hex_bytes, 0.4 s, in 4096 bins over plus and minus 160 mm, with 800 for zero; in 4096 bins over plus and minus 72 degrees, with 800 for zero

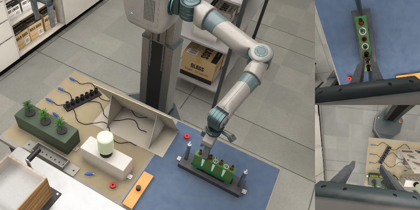R -474 975 1392, 0 100 0, 84 0 -54, 90. L 316 1274 863, -1 100 0, -50 -1 -87, 21. Base. Camera 1414, 5 74 67, 100 -7 0

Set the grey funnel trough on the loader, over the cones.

8008008008008008004C07FE808686800800800D68800800800
